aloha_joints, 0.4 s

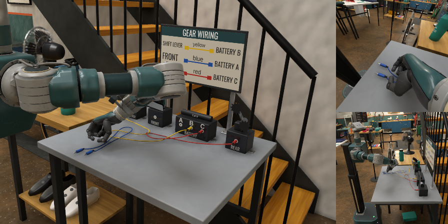R joints 93 36 -119 101 -39 53 131, 365 -7 34, -50 -4 -87, -9 100 0, 6, tips 17 31 107, 18 62 108, 6 44 74, -10 40 66, -22 39 59. Torso joints 736. Base. Camera -341 -846 545, 77 55 -33, 59 -81 4
[1.625, 0.628, -2.071, 1.770, -0.686, 0.923, 2.280, 0.07, 0.017, 0.031, 0.107, 0.018, 0.062, 0.108, 0.006, 0.044, 0.074, -0.010, 0.040, 0.066, -0.022, 0.039, 0.059, 0.736, 0.000, 0.000, 0.000]

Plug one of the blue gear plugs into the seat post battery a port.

[1.608, 0.655, -2.088, 1.826, -0.707, 0.877, 2.277, 0.07, 0.017, 0.031, 0.107, 0.018, 0.061, 0.108, 0.006, 0.044, 0.074, -0.010, 0.041, 0.065, -0.021, 0.039, 0.059, 0.736, 0.000, 0.000, -0.001]
